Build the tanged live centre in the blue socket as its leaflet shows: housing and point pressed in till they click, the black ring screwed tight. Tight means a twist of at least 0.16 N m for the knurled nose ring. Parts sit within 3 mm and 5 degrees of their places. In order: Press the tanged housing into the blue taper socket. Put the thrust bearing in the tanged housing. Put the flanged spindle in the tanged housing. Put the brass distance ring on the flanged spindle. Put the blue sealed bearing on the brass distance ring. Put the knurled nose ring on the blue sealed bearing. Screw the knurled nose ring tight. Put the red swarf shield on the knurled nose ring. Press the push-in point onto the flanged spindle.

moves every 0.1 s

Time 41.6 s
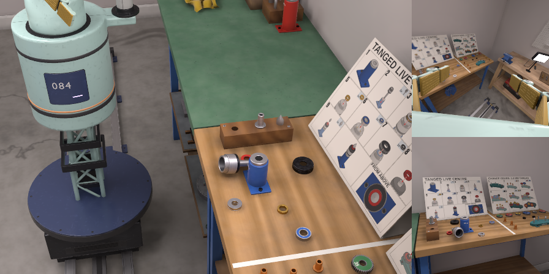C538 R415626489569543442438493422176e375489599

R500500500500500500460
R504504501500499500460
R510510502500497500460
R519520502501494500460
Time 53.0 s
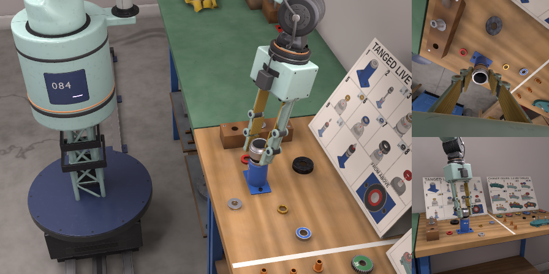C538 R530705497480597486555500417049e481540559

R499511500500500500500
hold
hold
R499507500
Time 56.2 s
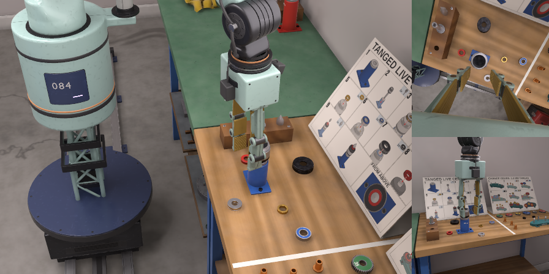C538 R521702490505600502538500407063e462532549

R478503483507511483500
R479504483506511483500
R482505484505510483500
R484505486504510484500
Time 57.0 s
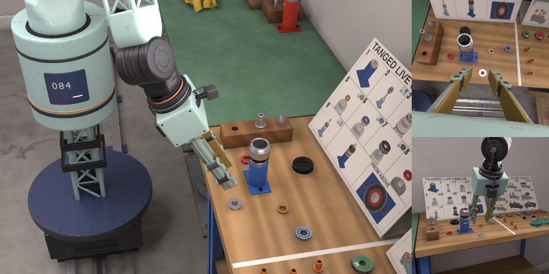C538 R508706479546588506512500401054e438533531

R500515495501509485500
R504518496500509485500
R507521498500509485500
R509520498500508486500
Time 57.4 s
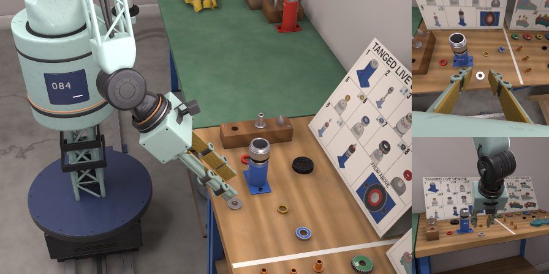C538 R510714477565576499497500400054e436541521

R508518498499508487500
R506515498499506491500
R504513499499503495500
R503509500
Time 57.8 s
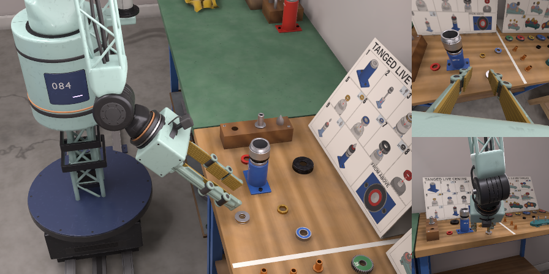C538 R512721476574567492490500401054e437551514

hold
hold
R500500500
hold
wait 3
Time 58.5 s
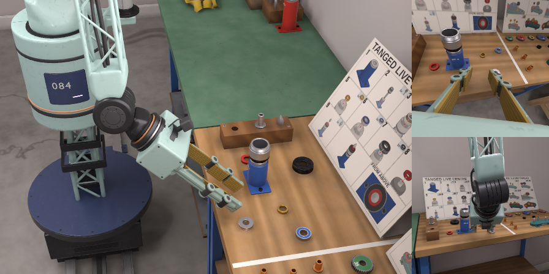C538 R513722476574567492490500401054e437552513

hold
R501494498500502499500
R501487494500504499500
R501481483500506499500
R502481473500508499500
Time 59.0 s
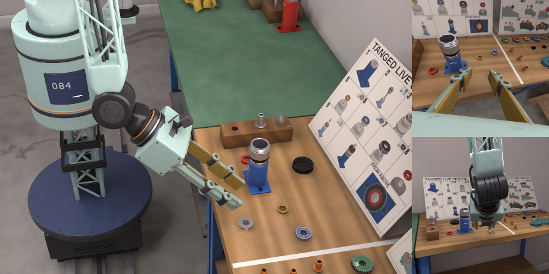C538 R513717473574566488484500401054e436549515

R506492469500510499500
R511506473499511498500
R512517483499509499500
R509519492498507499500
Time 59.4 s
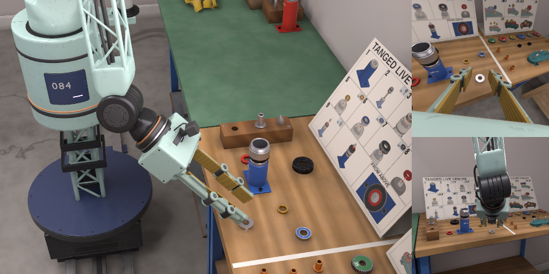C538 R517718463573565480472501404054e439551514

R506515497
R504512499
hold
R501501501
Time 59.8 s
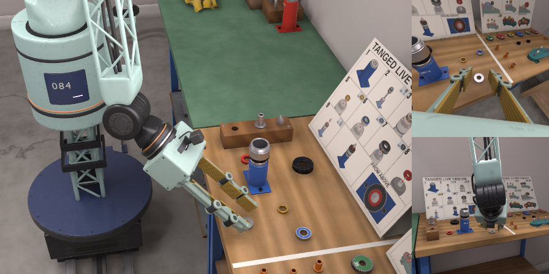C538 R518722462573564476469500405054e442555512

hold
hold
hold
R501503500
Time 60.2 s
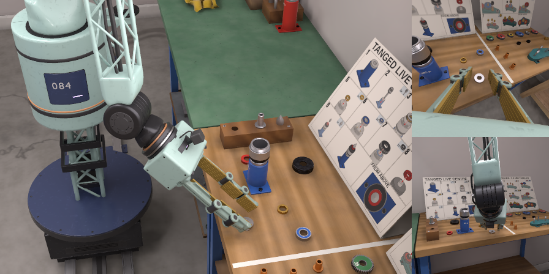C538 R519722462573564476469500405054e442555512

R502506500
R502507500
R502505500
hold
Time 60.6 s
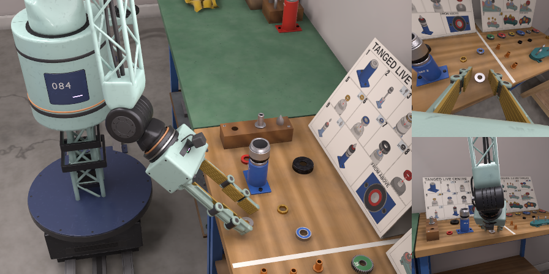C538 R519725462573564476469500405054e444557511

hold
R499500500501500501470
hold
R500500500500500500500
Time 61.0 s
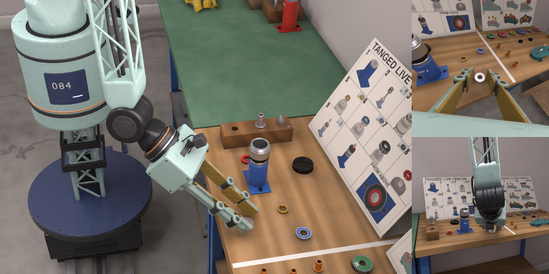C538 R519725462573565477469500405035e444557512

hold
hold
hold
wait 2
R500491500
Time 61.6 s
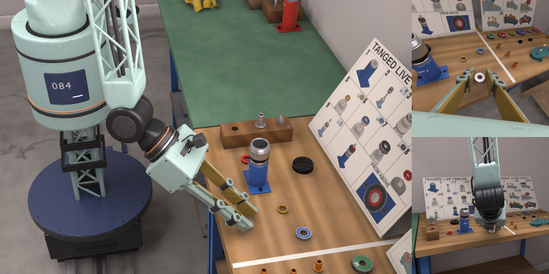C538 R519725462573564476469500405033e444557512

R500481500500499500500
R500466501500498500500
R501456501500497500500
R502450507501496500500
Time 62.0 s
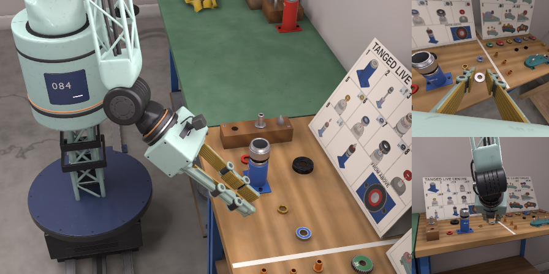C538 R520713462573564477471500404033e440547518

R503450515501496500500
R507458527500496500500
R510465537500496500500
R512474544500496500500
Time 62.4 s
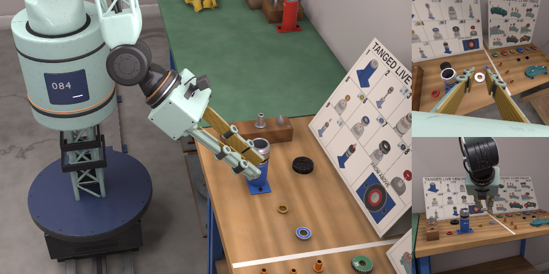C538 R523693474574565481475499403033e437532532

R513480548501495500500
R513485548501495499500
R512489545501496499500
R509499534501496499500
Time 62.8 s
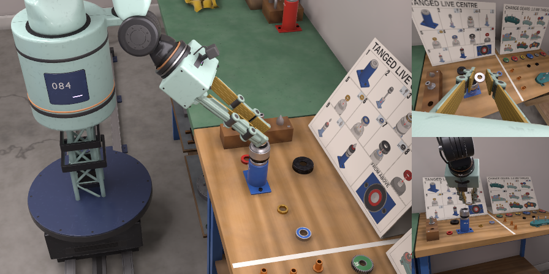C538 R527687491575565483479499402033e440524544

R505509521
R503513509
R501511503
hold
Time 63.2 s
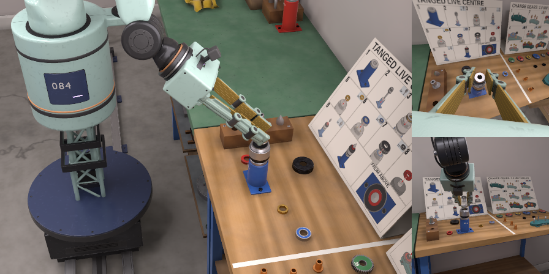C538 R529691497575564486482500402033e443526543

R500502499500499500500
R499500500
hold
hold
hold
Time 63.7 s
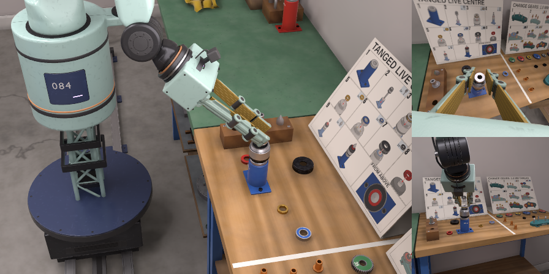C538 R528692497575564487482500402033e443526542

hold
R500501500
R500502500
R500504500
R500505500
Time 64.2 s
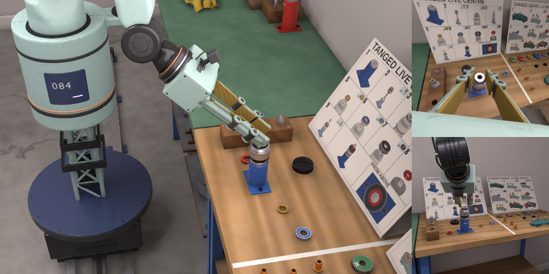C538 R528693497575564487483500402033e443527542

R500504500
R500503500
R500502500
hold
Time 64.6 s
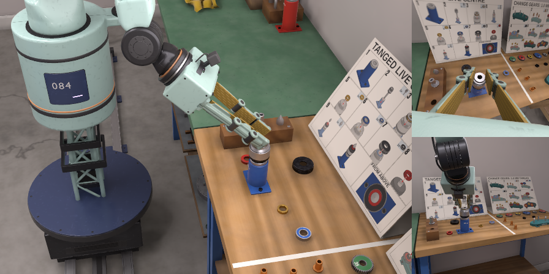C538 R529694497576564487483500402033e444528541

hold
hold
R500500500500500500514
hold
hold
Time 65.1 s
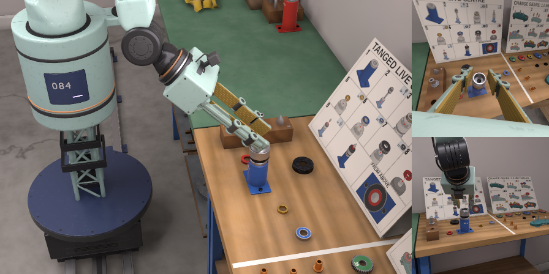C538 R529694497575564487483500402047e444528541

hold
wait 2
R496497505500498501500
R493494513500496501500
R494494527500493501500
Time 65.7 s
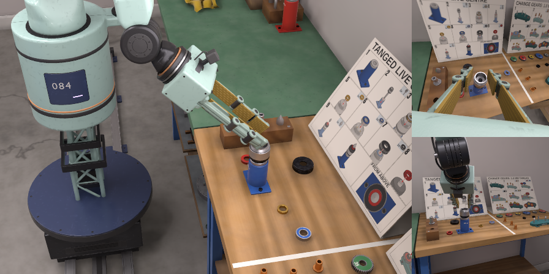C538 R527693499575565488485500401047e443526542

R498497539501490502488
R502500548501488502500
R502501551501488502500
R504503552501487502500
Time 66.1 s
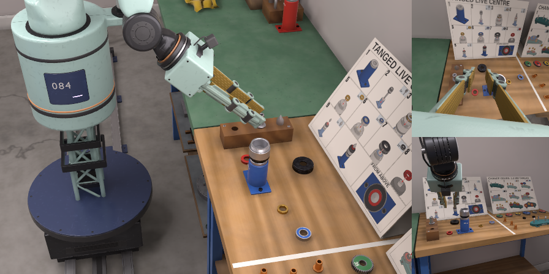C538 R527692517575567499499499400035e444523547

R505505551501487502500
R507512546501486502500
R509519538501487502500
R510523523501489502500
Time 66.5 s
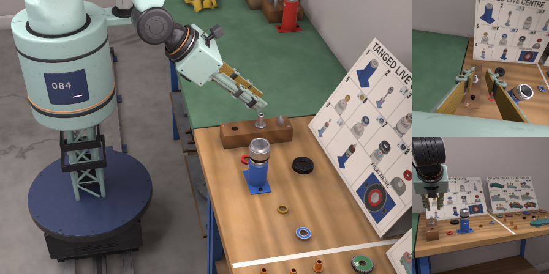C538 R530697536572569511516499401035e451524551

R509523510501492501500
R506518503501495500500
R504512502
R502505501
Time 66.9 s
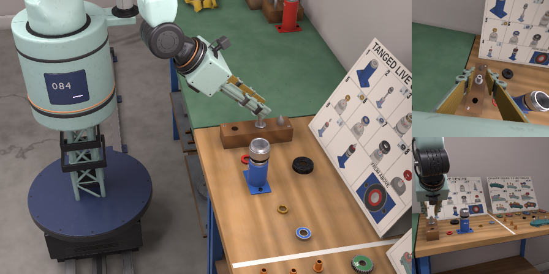C538 R533704539570569517524500403035e456530546

hold
hold
hold
hold
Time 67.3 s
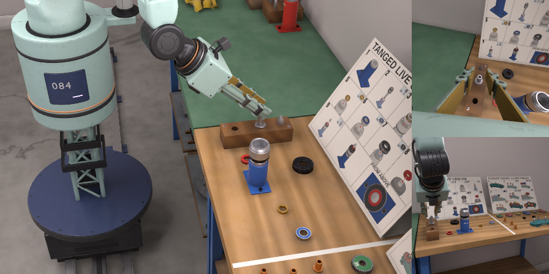C538 R533705539570569517524500403035e457531546

R502504500
R503507501
R503509501500499500500
R502508501
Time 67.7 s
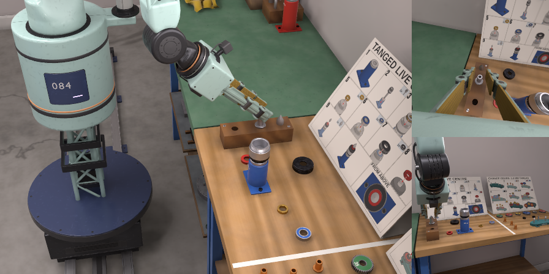C538 R534707539570569518524500403035e458533544

hold
R501502500
hold
R500500500500500500473
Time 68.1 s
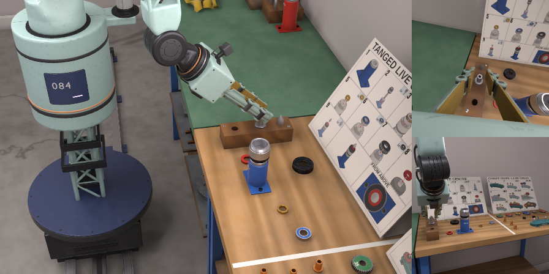C538 R534708539570569518525500403035e459534544

hold
hold
hold
hold
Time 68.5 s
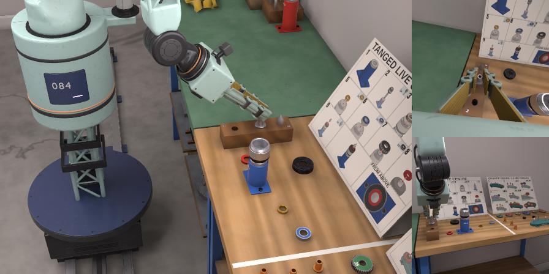C538 R534708539570569518525500403016e459534544

hold
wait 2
R498492499500501500500
R496482496500502500500
R494474482500504500500
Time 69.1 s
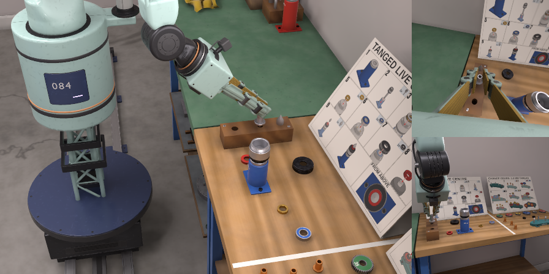C538 R533703538570569516522500403016e457531545

R494473467500506501500
R495472455501507500500
R495473452500508500500
R497474451499509500500
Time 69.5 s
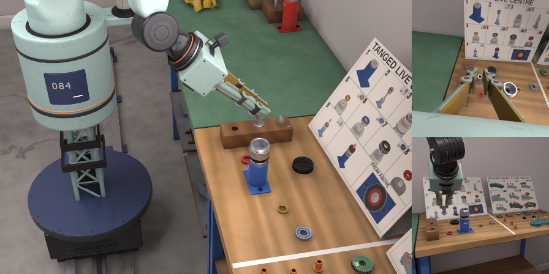C538 R531694522571570511514501401016e447524547

R498474451499509500500
R498475451499509500500
R498478454499509499500
R499490466499508499500
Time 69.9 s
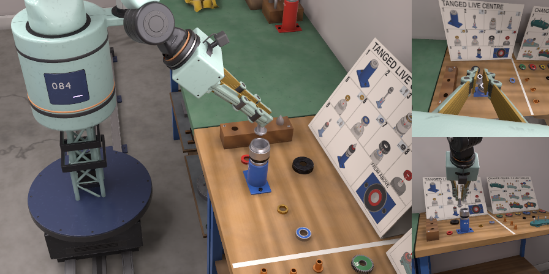C538 R530684502571570503503502400016e439521548

R499502478498507499500
R500510490
R500510497
hold
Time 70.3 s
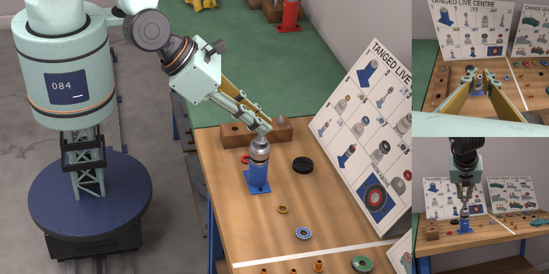C538 R529686496572569498497500400016e439523545

R500503501
hold
hold
hold
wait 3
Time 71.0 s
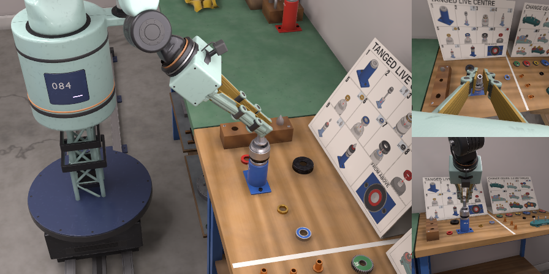C538 R529686496572569498497500400016e440523545

R501502501500500501500
R501504501
R501506501500500501500
R500505500
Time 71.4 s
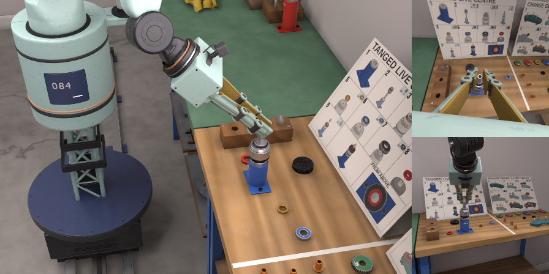C538 R530688497571570498497500400016e441523545

R500505500
R499505500
R499505500
R500506500
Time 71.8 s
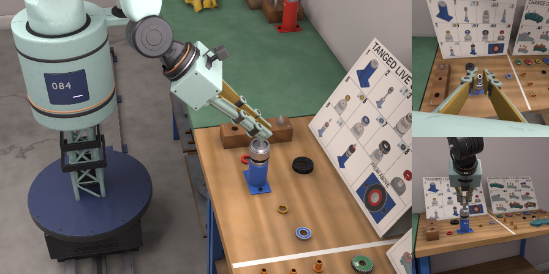C538 R529690497571570498497500400016e441525543

R500506501
R500505501
R500504500
R500504500
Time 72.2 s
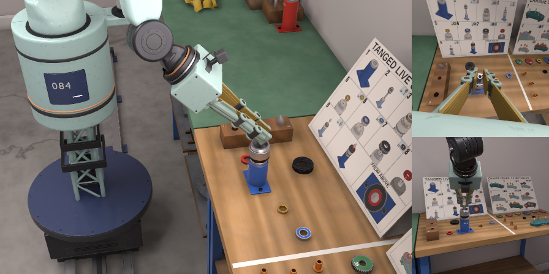C538 R529692497571570498497500400016e442526542

R500504500
R500502500
hold
hold
hold
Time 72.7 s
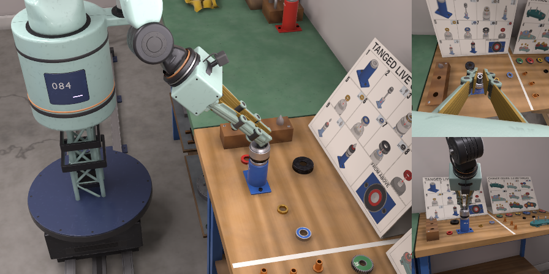C538 R530694497571570498497500400016e443527541

R500500500500500500518
hold
hold
hold
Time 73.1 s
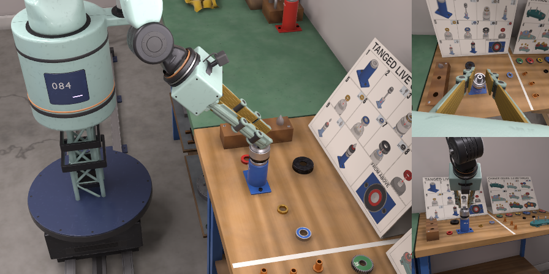C538 R530693497571570498497500400034e443527541

hold
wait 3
R500491499500500500510
R500483496500499499500
R498485480500499498500
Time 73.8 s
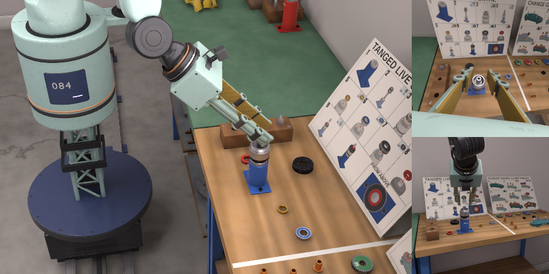C538 R529689496572570498498500400044e441525543

R498497463500498498500
R500513453501498497500
R502524454501498497500
R507537462500498497500
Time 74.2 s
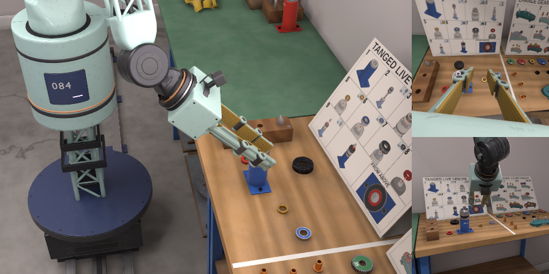C538 R529695477573568502501501400044e439533531

R512544473499499497500
R518548486499500496500
R520547495498500496500
R519541499
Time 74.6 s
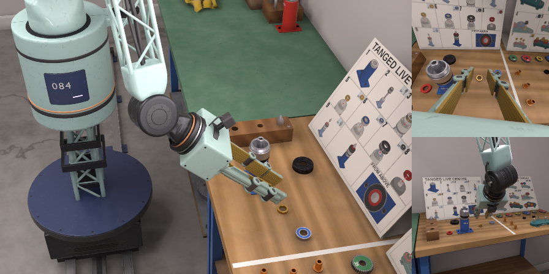C538 R537714472576565504504501400044e446552517

R515533501499501498500
R510522501499501499500
R506514501
hold
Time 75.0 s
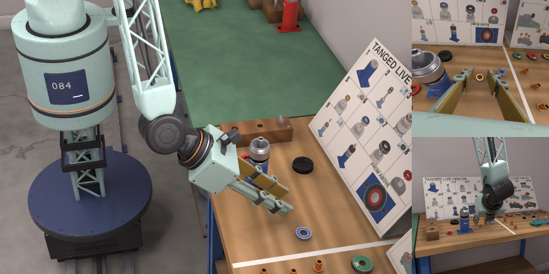C538 R540723472577564504504501400044e452561513

hold
R500500500
hold
hold
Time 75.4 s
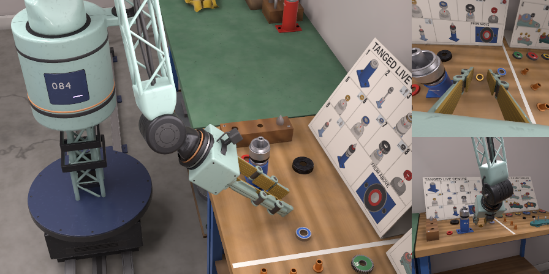C538 R540723473577564503504500400044e452561513

hold
R502503499
R503505499
R503506500
R502505500500500499500
